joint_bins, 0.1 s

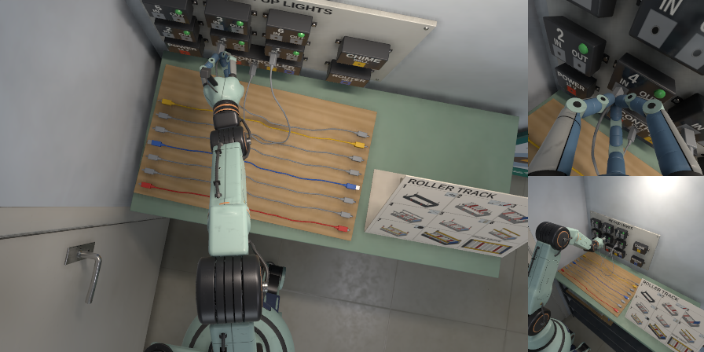R joints -12 27 102 -10 -25 105, 693 176 1081, 89 28 -37, 23 -96 -16, 3, tips 0 -11 146, 5 4 144, -10 6 146. Torso joints 270. Base. Camera 347 27 2015, 8 -1 -100, 17 -98 2

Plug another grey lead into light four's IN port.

128 125 132 128 127 128 46 128 127 128 129 128 128 126 129 128 128 128 128 128
